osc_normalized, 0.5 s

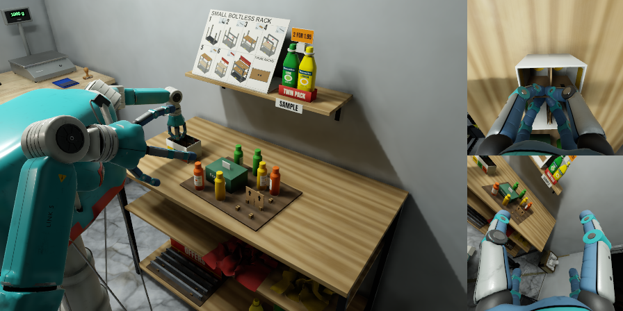R 372 -33 560, 31 83 -46, 94 -33 4, 126, tips 0 -73 123, 72 0 123, 0 72 123, -72 0 123. L -3 784 89, 3 0 -100, -35 94 -1, 3, tips 0 8 122, 8 0 122, 0 -9 122, -8 0 122. Base. Camera 675 -564 905, -25 81 -52, 96 28 -1

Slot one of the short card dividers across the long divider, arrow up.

[0.000, 0.000, 0.000, 0.000, 0.000, 0.000, -1.00, 0.000, 0.000, 0.000, 0.000, 0.000, 0.000, 0.000, 0.000, 0.000, 0.000, 0.000, 0.000, 0.026, -0.022, 0.178, 0.000, 0.000, 0.000, 0.59, 0.000, 0.091, 0.003, 0.093, 0.000, 0.003, 0.000, -0.093, 0.009, -0.089, 0.000, 0.003, 0.000, 0.000, 0.000]
